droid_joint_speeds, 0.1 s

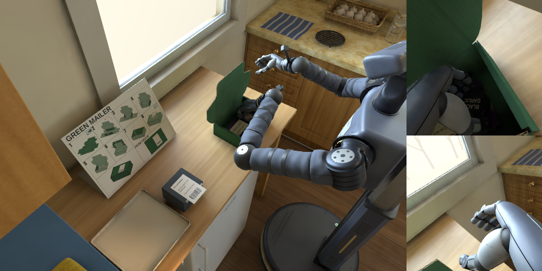R joints 32 39 -26 124 6 -87 115, 600 -249 1067, 72 39 -58, 48 -88 0, 60, tips 15 9 125, 21 84 126, 4 84 126, -13 85 122, -27 87 109. L joints 64 9 -79 97 29 -92 78, 526 -63 920, 0 0 -100, -100 4 0, 50, tips 15 -13 124, 21 -77 125, 4 -80 125, -13 -73 122, -28 -74 109. Torso joints 714. Base. Camera 114 882 1957, 38 -53 -76, -81 -58 0

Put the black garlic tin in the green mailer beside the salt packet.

[0.00, 0.00, 0.00, 0.00, 0.00, 0.00, 0.00, 0.37, 0.000, 0.000, 0.000, 0.000, 0.000, 0.000, 0.000, 0.000, 0.000, 0.000, 0.000, 0.000, 0.000, 0.000, 0.000, 0.00, 0.00, 0.00, 0.00, 0.00, 0.00, 0.00, 0.63, 0.000, 0.080, 0.010, 0.000, -0.050, 0.010, -0.010, -0.030, 0.000, 0.000, 0.000, 0.000, 0.000, 0.000, 0.000, 0.000, 0.000, 0.000, 0.00]
